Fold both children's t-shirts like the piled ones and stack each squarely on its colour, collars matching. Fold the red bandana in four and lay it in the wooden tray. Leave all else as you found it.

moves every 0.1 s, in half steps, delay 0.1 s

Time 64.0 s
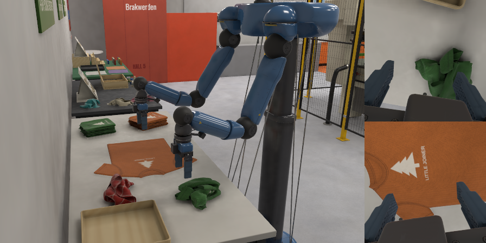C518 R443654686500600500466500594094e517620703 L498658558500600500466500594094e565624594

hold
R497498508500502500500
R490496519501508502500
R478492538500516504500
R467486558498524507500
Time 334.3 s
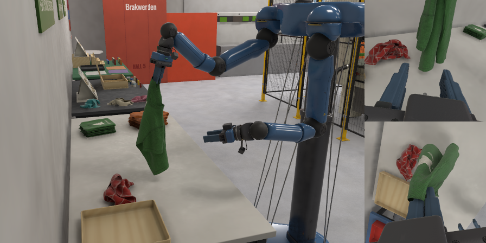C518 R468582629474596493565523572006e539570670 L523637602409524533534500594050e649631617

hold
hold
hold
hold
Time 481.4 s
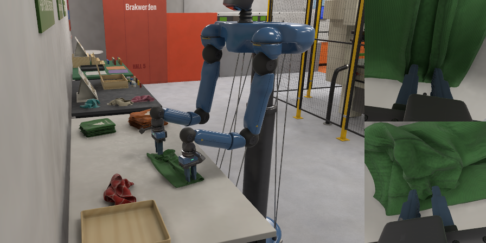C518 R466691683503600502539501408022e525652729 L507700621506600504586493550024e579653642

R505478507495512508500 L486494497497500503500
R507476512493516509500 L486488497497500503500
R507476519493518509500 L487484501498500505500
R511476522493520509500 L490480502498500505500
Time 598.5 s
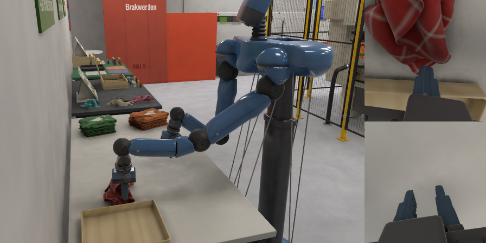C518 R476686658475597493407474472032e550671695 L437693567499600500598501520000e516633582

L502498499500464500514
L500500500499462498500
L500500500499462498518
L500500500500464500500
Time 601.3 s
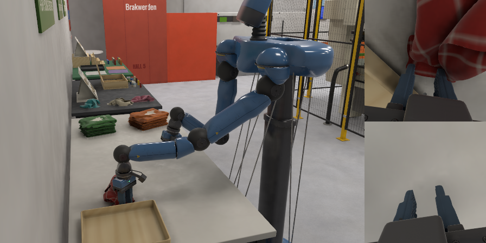C518 R476686658475597493407474472032e550671695 L437701566500600500553500585032e515632582

hold
hold
hold
L500502500
L500506500
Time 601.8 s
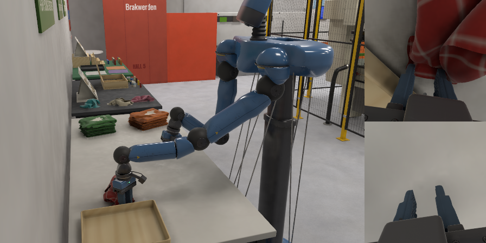C518 R476686658475597493407474472032e550671695 L437702566500600500553500585032e515631582

L500506500
L503506501
L503506501
hold
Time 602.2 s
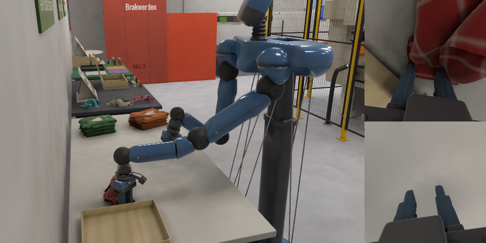C518 R476686658475597493407474472032e550671695 L437702566500600500553500585032e514631582

L502508499
L502508499502500499493
hold
hold
L503506501499500498504
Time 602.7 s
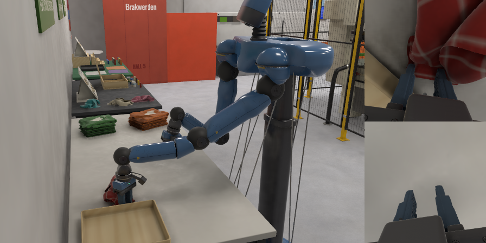C518 R476686659475597493407474472032e550671695 L437702566499600501553500585032e514631581

hold
hold
L503508501500500500494
hold
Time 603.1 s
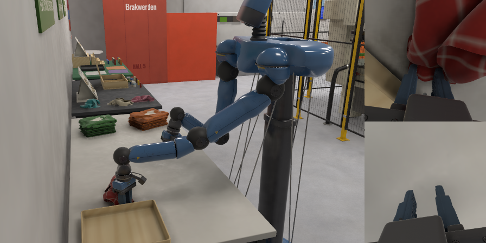C518 R476686658475597493407474472032e550671695 L437702566500600501553500585026e514631581

hold
L502506499499500498500
hold
L502508499
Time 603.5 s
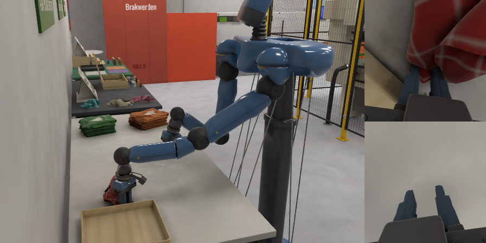C518 R476686659475597493407474472032e550671695 L437702566499600500553500585021e514631581

L503508501500500500494
hold
L502508499499500498493
L502506499499500498493
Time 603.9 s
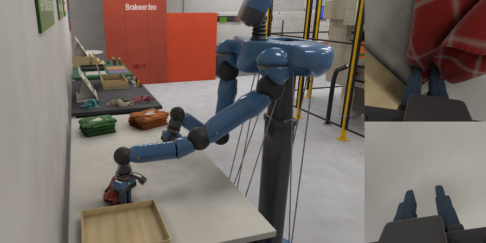C518 R476686659475597493407474472032e550671695 L437702566499600500553500585015e515631581

hold
L503508501499500498495
hold
hold
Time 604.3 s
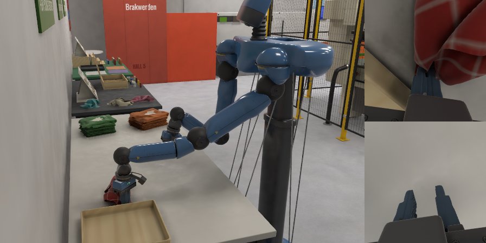C518 R476686659475597493407474472032e550671695 L437702566500600500553500585002e514630582

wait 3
L503506501
hold
hold
R500496500 L503504501
R500486500e500486500 L503492501e502488499
R499470498e500468500 L503476501e502470499
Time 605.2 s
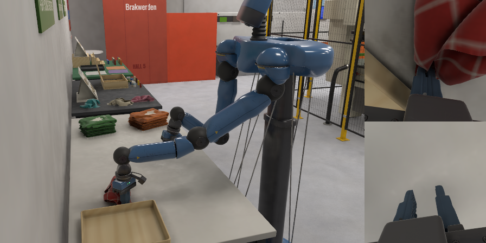C518 R476685659475597493407474472032e550671695 L437702566500600500553500585002e514630582

R500456500e500458500 L502458499e502460499
R503448501e495458498 L502448499e502462499
R503452501e497460497 L502452499e502464499
R500460500e500460500 L501460502e502462499
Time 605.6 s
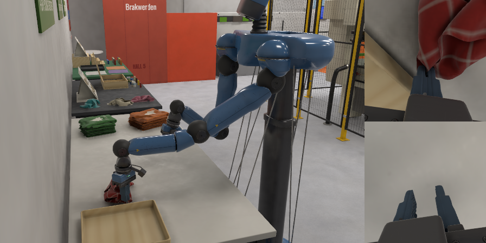C518 R476675658475597493407474472032e550663695 L437693566500600500553500585002e514623582

R498462501e500460500 L500460500e500460500
R500462500e500460500 L500460500e500460500
R502460499e500460500 L500460500e500460500
R502460499e500460500 L500460500e500460500
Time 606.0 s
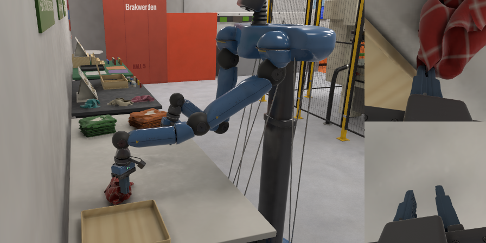C518 R476667658475597493407474472032e549655695 L437684566500600500553500585002e515615582

R500460500e500460500 L500460500e500460500
R500466500e503460503 L500466500e500460500
R500478500e508464503 L500478500e497460499
hold
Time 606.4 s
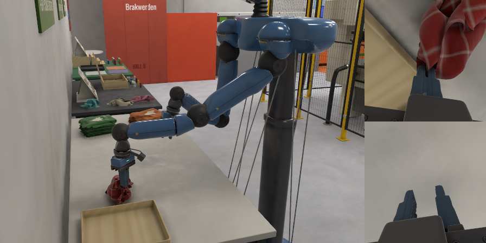C518 R476659658475597493407474472032e550646695 L437676566500600500553500585002e514606582

hold
hold
hold
hold
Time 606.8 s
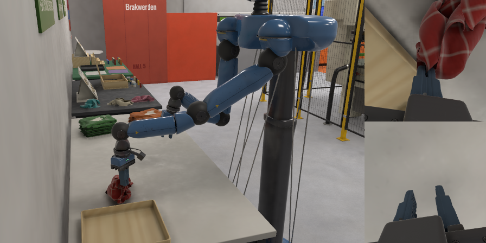C518 R476659658475597493407474472032e550644695 L437676566500600500553500585002e514603582

L503490503501498504500
L505478507501498508500
L509464512499496513500
L512450515498494518500
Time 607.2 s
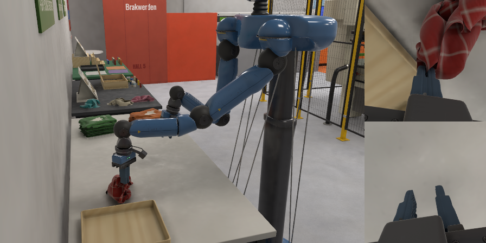C518 R476659658475597493407474472032e550644695 L437673567496600500552502585002e517608582

L515442516499494520500
L515438518500494522500
L515438518500494522500
L514440518502494521500
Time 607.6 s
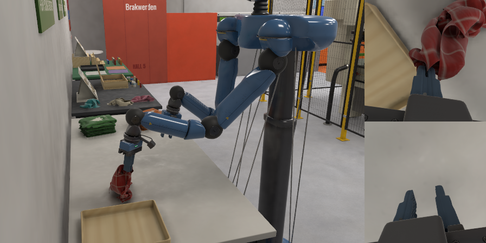C518 R476658658475597493407474472032e550644695 L441660571480598499547511588002e528620585

L512438521502494521500
L512438521502494521500
L514438520502494521500
L514438520502494521500
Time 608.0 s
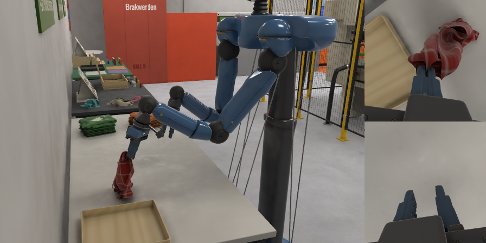C518 R476658658475597493407474472032e550644695 L444646575464593498541517590002e535626587

L514438520502494523500
L512438519502494523500
L512436519502494521500
L514436518502492521500
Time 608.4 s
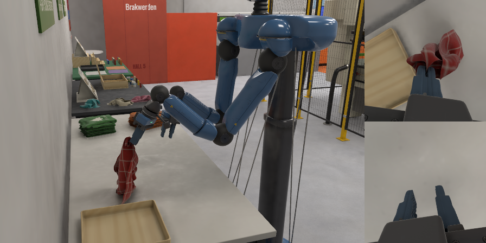C518 R476658658475597493407474472032e550644695 L447633579449586497533522592002e540629589

L514436518502492521500
L514436518502494521500
L513436516502494521500
L514436514502494521500
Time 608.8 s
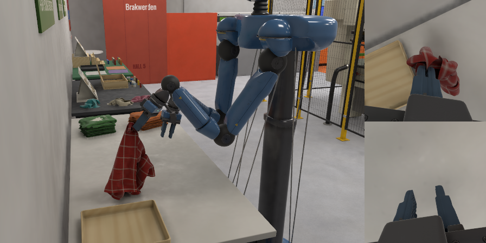C518 R476658658475597493407474472032e550644695 L450619583436577495524526594002e542631591

L513434512502496521500
L511434513502496521500
L511434513503496520500
L513434512503498520500
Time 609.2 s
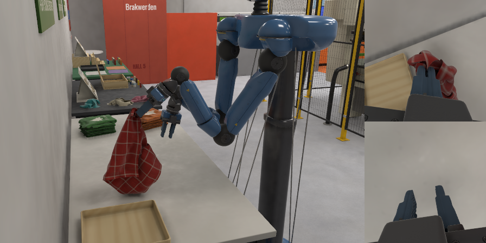C518 R476658658475597493407474472032e550644695 L452604586425566494517528595002e542631593

L513432510502498521500
L513432510502498521500
L511432511503498520500
L511432511503496520500
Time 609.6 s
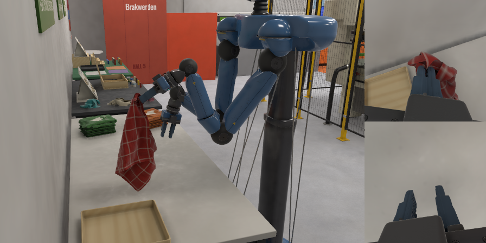C518 R476658658475597493407474472032e550644695 L455589589416554494511528595002e540630594

L513432510503496520500
L512430508503498520500
L512430508503498520500
L512430508502498521500
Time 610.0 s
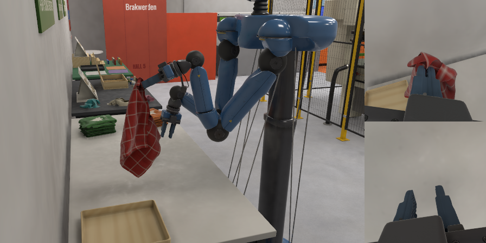C518 R476658658475597493407474472032e550644695 L458574591409541493505526596002e536627595

L511434506501498519500
L510438505503496518500
L508452503503498514500
L505470502501500508500
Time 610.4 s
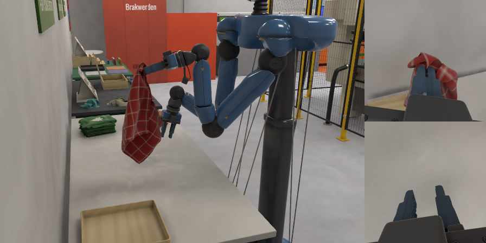C518 R476658658475597493407474472032e550644695 L460561592404528492499525597002e531623597

L503486501500500504500
hold
hold
hold
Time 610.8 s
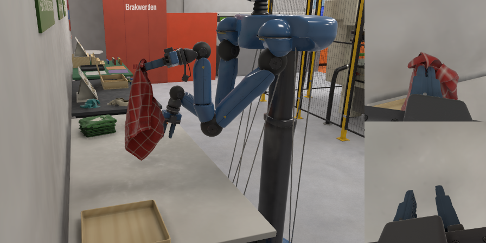C518 R476658658475597493407474472032e550644695 L461558592404526492498525597002e529622597

hold
hold
hold
hold
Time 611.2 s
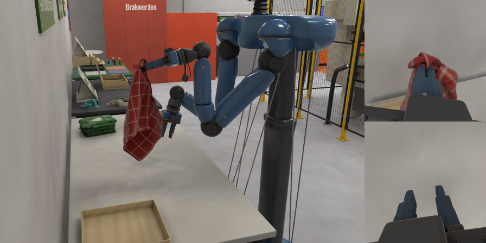C518 R476658658475597493407474472032e550644695 L461558592404526492498525597002e529622597

hold
hold
hold
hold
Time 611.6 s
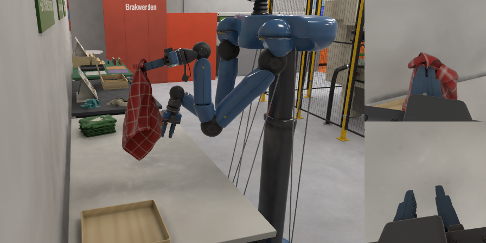C518 R476658658475597493407474472032e550644695 L461558592404526492498525597002e529622597

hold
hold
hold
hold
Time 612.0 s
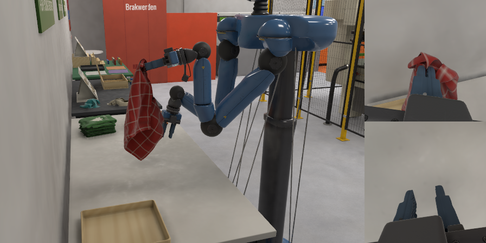C518 R476658658475597493407474472032e550644695 L461558592404526492498525597002e529622597

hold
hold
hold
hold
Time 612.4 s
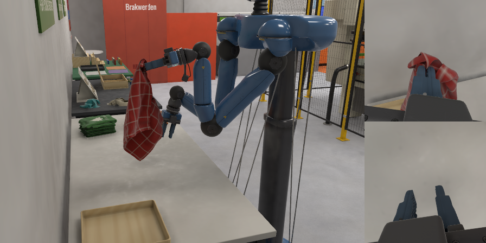C518 R476658658475597493407474472032e550644695 L461558592404526492498525597002e529622597

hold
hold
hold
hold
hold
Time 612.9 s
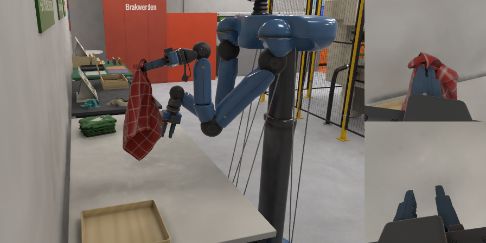C518 R476658658475597493407474472032e550644695 L461558592404526492498525597002e529622597

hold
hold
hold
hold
R501498502495502498500
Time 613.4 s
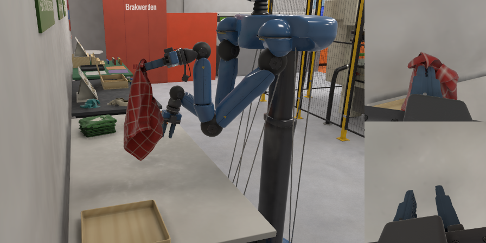C518 R476658658475597493407474472032e550644695 L461558592404526492498525597002e529622597

R501496502490502495500
R500494504481504495500
R500492504473506491500
R501492504470508488500
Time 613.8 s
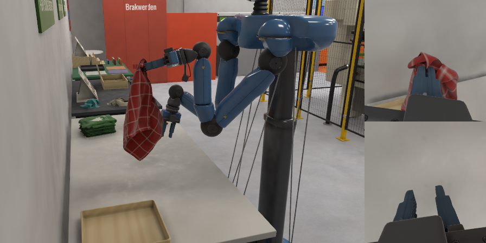C518 R476658659478596485406475476032e551644696 L461558592404526492498525597002e529622597

R501492504468508489500
R501492502468508489500
R502490499468508489500
R501488497468508489500
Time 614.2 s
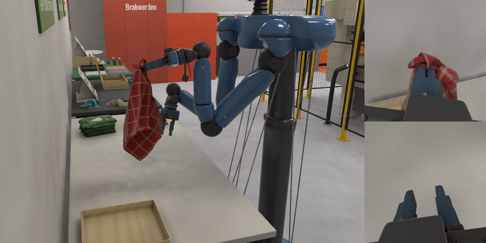C518 R476656659485592464403479488032e551644698 L461558592404526492498525597002e529622597

R501488497467508487497
R501490497467508487500
R502490495468508489500
R502490495468508489500
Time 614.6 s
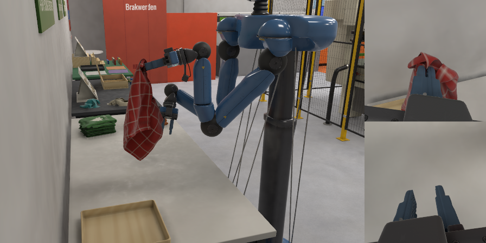C518 R477654659490581443401486498032e553644699 L461558592404526492498525597002e529622597

R500490496468506489500
R500488496466508490500
R500490496466508490500
R497490493468508495500
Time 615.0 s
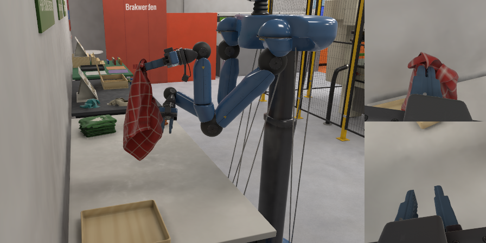C518 R477651658492565425400495506029e555644700 L461558592404526492498525597002e529622597

R493488488468510501500
R491490482466510507500
R486490475468510510500
R482488470468512510500
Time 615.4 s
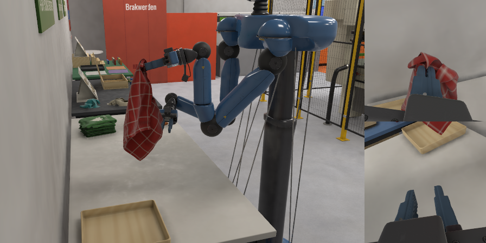C518 R475649655487544411401498514029e560644699 L461558592404526492498525597002e529622597

R478488466467512509500
R474490461467512509500
R473490457467512509500
R472488455468512510500
